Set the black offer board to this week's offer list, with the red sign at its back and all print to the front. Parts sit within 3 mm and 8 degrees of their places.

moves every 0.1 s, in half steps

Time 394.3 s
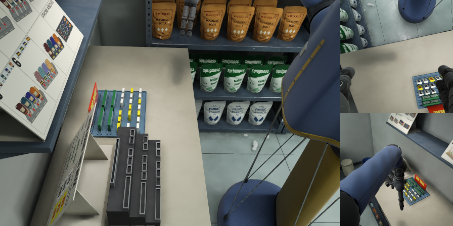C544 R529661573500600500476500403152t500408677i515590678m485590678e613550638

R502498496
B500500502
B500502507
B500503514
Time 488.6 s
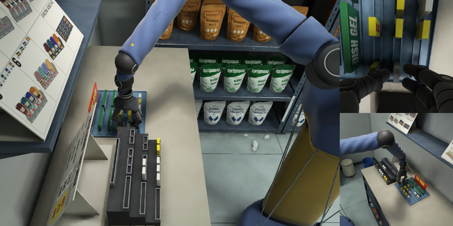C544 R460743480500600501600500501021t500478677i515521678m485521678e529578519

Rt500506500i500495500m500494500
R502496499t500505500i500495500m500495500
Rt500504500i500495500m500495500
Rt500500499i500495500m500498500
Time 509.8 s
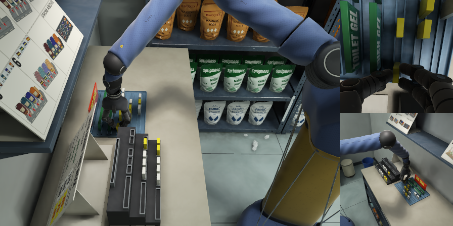C544 R448743479500600500600500501008t500483676i515514678m485514678e524581515

R504490499
R503472500
R504450499500498503500
R509426496498500504500
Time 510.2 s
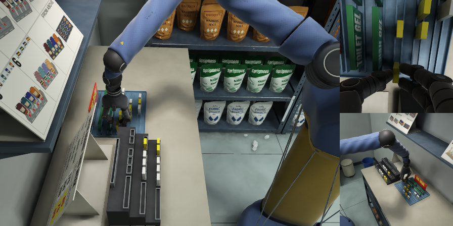C544 R448738479499600500600501502008t500484676i515514678m485514678e526578516

R519410488496500508500
R531404482496500511500e552454536
R544408472494500512500e557458539
R556418461494500512500e559466541
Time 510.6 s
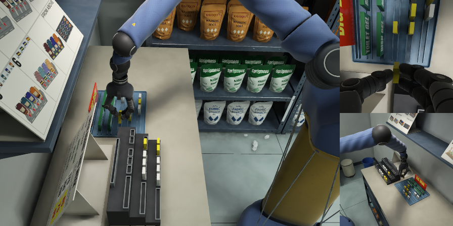C544 R454719475491600498600509501008t500484676i515514678m485514678e538566523

R566434455494502512500e554474539
R575448446491502512500e552478536
R579462445491500512500e546484531
R581480441493500510500e532496526
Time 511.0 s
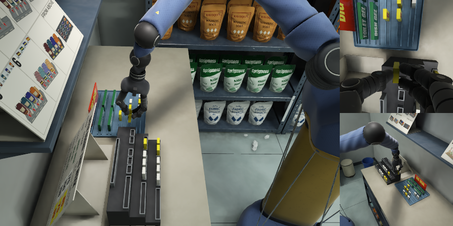C544 R468708465482598493598518500008t500484676i515514678m485514678e551560531

R581500441494500509500
R568522451496500508500
R556538461496500505500
R535548474497500502500
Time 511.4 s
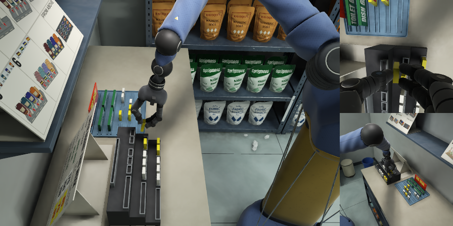C544 R482711455475596491597525499008t500484676i515514678m485514678e553561534

R519548486
R510538493
R506526498
R504510499
